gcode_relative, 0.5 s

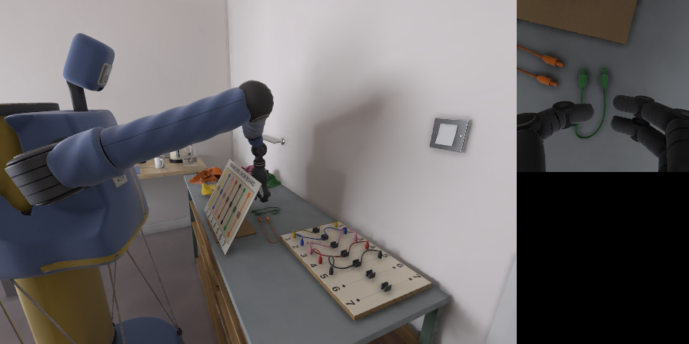R 678 254 63, 0 -1 -100, -40 92 -1, 22, tips 0 -23 159, 15 22 160, -15 22 160. Base. Camera 519 -889 566, 13 95 -29, 99 -14 -1

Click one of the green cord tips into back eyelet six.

G91 G1 X-4.0 Y1.6 Z-52.9 A0.2 B0.2 C3.1 S22.0
